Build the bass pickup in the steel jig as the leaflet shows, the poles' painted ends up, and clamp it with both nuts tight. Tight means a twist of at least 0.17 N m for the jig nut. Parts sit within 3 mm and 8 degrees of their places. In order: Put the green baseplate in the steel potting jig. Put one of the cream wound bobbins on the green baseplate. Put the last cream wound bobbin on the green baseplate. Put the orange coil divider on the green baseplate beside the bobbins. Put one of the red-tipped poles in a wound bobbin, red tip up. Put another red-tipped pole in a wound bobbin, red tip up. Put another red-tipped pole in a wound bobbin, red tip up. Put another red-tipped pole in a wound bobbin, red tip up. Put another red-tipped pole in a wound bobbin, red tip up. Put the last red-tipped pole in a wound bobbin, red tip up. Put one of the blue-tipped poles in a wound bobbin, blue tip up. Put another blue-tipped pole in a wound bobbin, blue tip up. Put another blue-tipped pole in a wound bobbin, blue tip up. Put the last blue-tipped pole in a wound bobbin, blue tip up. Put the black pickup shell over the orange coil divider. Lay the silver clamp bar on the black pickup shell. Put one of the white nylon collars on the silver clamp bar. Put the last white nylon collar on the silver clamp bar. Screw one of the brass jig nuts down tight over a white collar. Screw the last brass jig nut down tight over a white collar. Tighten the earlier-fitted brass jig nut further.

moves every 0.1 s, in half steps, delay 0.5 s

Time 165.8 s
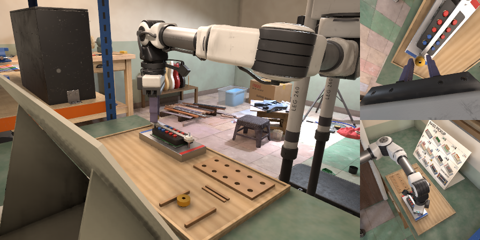C519 R481565437501600500507500400032e542509369

R500500500500386500500e500492502
R500500500500386500500
R500500500500386500500
R500498500500386500500
R500500500500386500500e502490500
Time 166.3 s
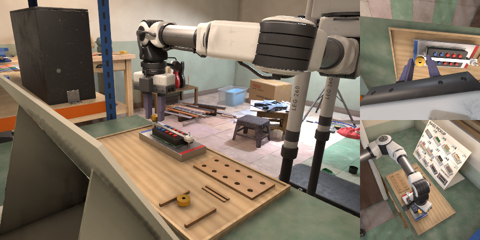C519 R481565437501600500590499456032e542507370

R500500500500386502500
R500500500500386502500
R500498500500386500500
R500500500500386500500
R500502500500386500500e502486502
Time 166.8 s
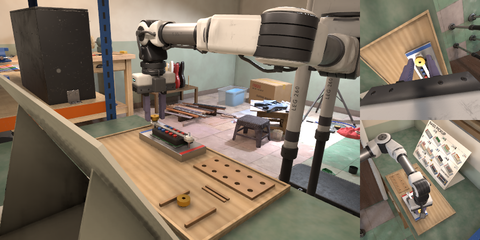C519 R481565437502600500583499556032e542504370

R500500500500386500500
R500498500500386500500
R500500500500386500500
R500500500500386500500e501484504
R500500500500386500500
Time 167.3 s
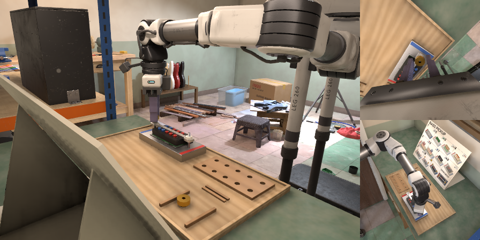C519 R481565437501600500492500600032e543499370

R500500500500394500500
R500500500500406500500
R500500500500428500500
R500500500500456500500
R500500500500480500492
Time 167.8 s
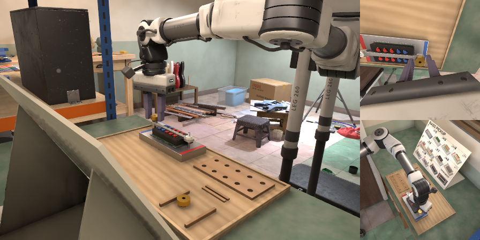C519 R481565437501600500410500543032e544495371

hold
R500500500500498500500
hold
hold
R500500500500500500492
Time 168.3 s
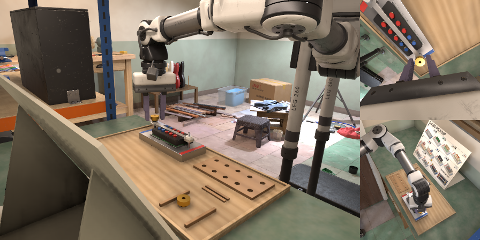C519 R481565437501600500405501470032e544490373

hold
hold
R500500500500522500500
R500500500500560500500
R500500500500590500500
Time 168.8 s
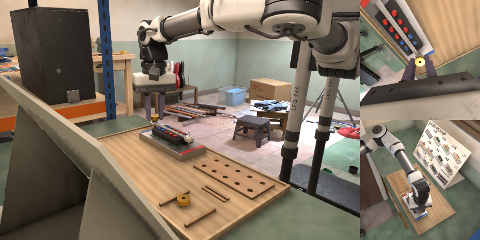C519 R481565437501600500406501467024e544490373

R500500500500606500500
R500500500500614500500
R500500500500616500500
R500500500500616500500
R500500500500616500500
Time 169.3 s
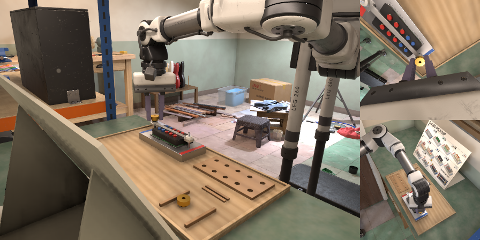C519 R481565437501600500401501486023e544491372

R500500500500616500500
R500500500500616500500e497526495
R500500500500616500500
R500500500500616500500
R500500500500616500500
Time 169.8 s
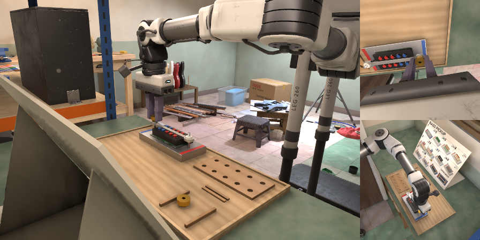C519 R481565437501600500437500577023e543497371

R500500500500616500500
R500500500500616500500
R500500500500616500500
R500500500500616500500
R500500500500616500500
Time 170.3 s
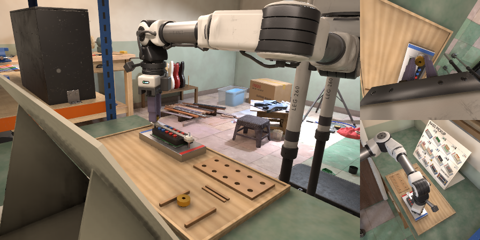C519 R481565437501600500537499593023e543502370

R500500500500616500500
R500500500500618500500
R500500500500618500500
R500500500500616500500
R500500500500616500500
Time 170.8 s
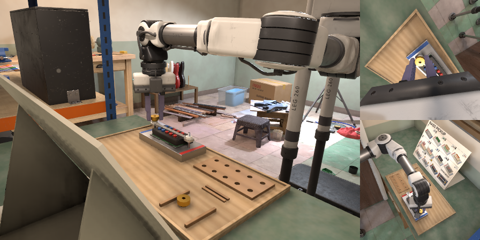C519 R481565437501600500599499512023e542506370

R500500500500616500500
R500500500500616500500
R500500500500616500500
R500500500500608500500
R500500500500590500500
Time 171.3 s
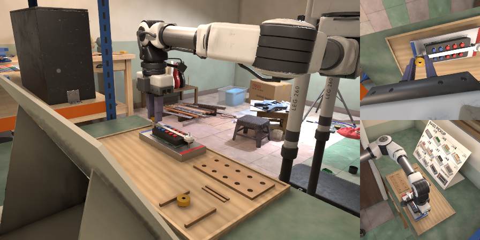C519 R481565437501600500558500419023e542508369

R500500500500562500500
R500500500500530500500
hold
hold
R500500500500498500514
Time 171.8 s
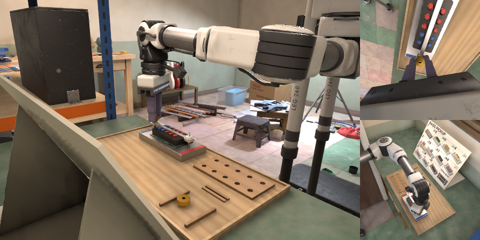C519 R481565437501600500459500409023e542511369

R500500500500498500509
R500500500500500500500
hold
hold
hold
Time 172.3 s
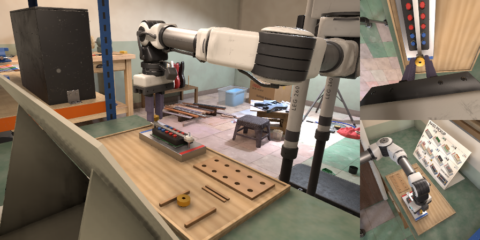C519 R481565437501600500435501424023e542511369

R500500500500494500500
R500500500500462500500e500504500
R500500500500426500500
R500500500500400500500
R500500500500390500500
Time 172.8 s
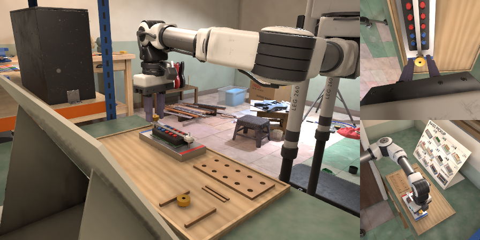C519 R481565437501600500435501424032e542511369

R500500500500386500500
R500500500500386500500e500496500
R500498500500386500500
R500500500500386500500
R500500500500386500500
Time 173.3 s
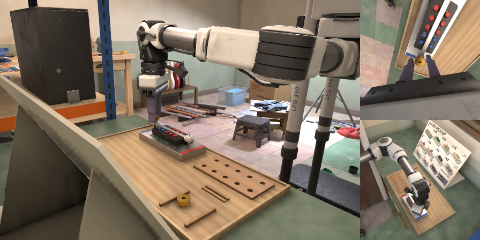C519 R481565437501600500487500401032e542511369

R500500500500386500500
R500500500500386500500
R500500500500386500500e500498500
R500500500500386500500
R500500500500386500500
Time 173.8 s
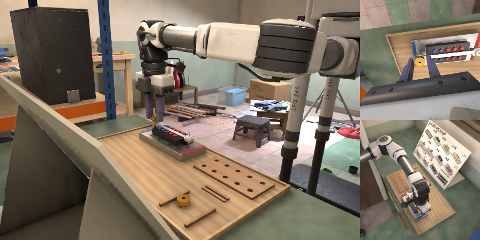C519 R481565437501600500579499439032e542508370

R500500500500386500500
R500500500500386500500
R500500500500386500500
R500498500500386502500
R500498500500386500500
